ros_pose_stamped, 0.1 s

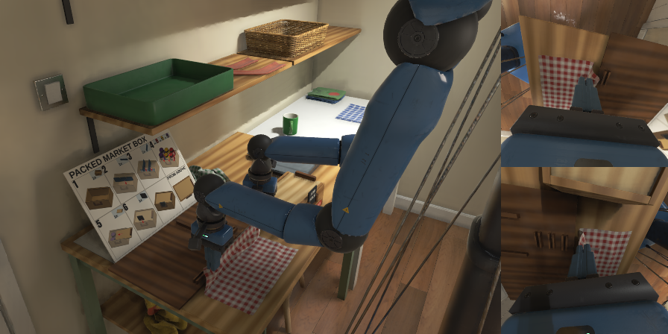R 485 -66 105, 0 0 -100, -96 -28 0, 1. L 476 190 107, 0 0 -100, 100 -1 0, 2. Base. Camera 6 806 815, 44 -75 -48, -86 -51 0
right_pose: {position: {x: 0.4855, y: -0.0656, z: 0.1052}, orientation: {x: -0.801, y: 0.599, z: -0.001, w: 0.000}}
right_gripper: {position: 0.0014}
left_pose: {position: {x: 0.4765, y: 0.1898, z: 0.1069}, orientation: {x: 0.710, y: 0.704, z: 0.001, w: 0.002}}
left_gripper: {position: 0.0017}
base: {forward: 0.0000, left: 0.0000, turn_left: 0.000}

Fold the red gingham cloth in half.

right_pose: {position: {x: 0.4708, y: -0.0664, z: 0.0966}, orientation: {x: -0.806, y: 0.592, z: 0.000, w: 0.001}}
right_gripper: {position: 0.0000}
left_pose: {position: {x: 0.4564, y: 0.1895, z: 0.0989}, orientation: {x: 0.710, y: 0.704, z: 0.001, w: 0.001}}
left_gripper: {position: 0.0000}
base: {forward: -0.0001, left: 0.0002, turn_left: 0.000}
